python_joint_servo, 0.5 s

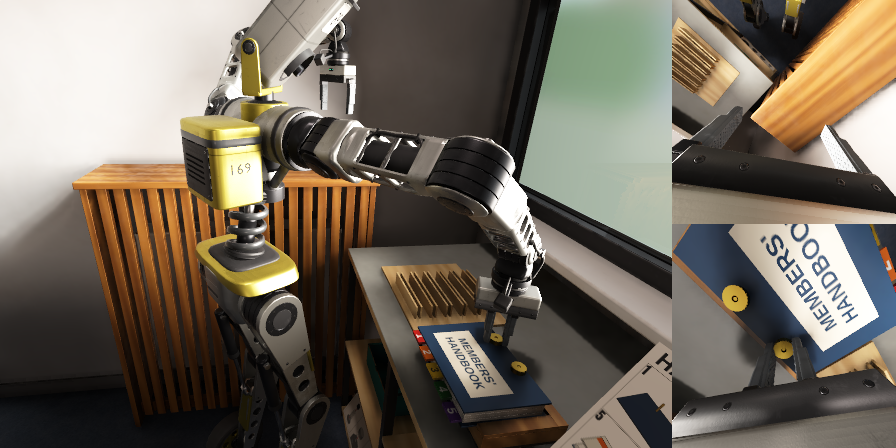R joints 48 99 -84 105 86 -54 -24, 267 -508 87, 1 0 -100, -53 85 0, 23. L joints 140 37 -108 101 -50 97 -121, 375 150 467, 0 0 -100, 0 100 0, 110. Torso joints 472. Base. Camera -398 -761 590, 60 70 -39, 76 -64 4
right.servo_j([0.834, 1.729, -1.459, 1.837, 1.509, -0.939, -0.425])
right.gripper.move(0.023)
left.servo_j([2.436, 0.649, -1.892, 1.757, -0.873, 1.686, -2.104])
left.gripper.move(0.110)
torso.move(0.472)
base.move(0.000, 0.000, 0.000)

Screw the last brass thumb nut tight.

right.servo_j([0.802, 1.735, -1.432, 1.837, 1.521, -0.937, 0.689])
right.gripper.move(0.000)
left.servo_j([2.437, 0.651, -1.892, 1.760, -0.873, 1.686, -2.103])
